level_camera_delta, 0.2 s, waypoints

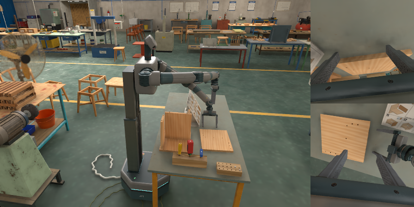R 551 906 1887, -2 98 -22, 11 22 97, 80. L 555 1200 1912, -8 71 -70, 99 0 -11, 128. Base. Camera 1220, -1 44 90, 100 1 0

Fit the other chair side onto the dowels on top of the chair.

R495531454507500499500 L499496495 B500500500
